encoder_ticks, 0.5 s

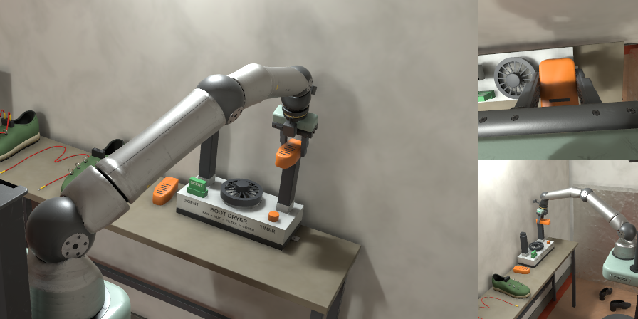R joints 25 58 27 51 -23 59 -4, 775 -166 265, 29 0 -96, -1 -100 0, 46. Torso joints 567. Base. Camera -631 -595 975, 82 34 -46, 43 -90 10
2334,2704,2360,2628,1791,2716,2007,46,567,0,0,2048

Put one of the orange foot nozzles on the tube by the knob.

2334,2704,2361,2627,1791,2718,2001,68,567,0,0,2048
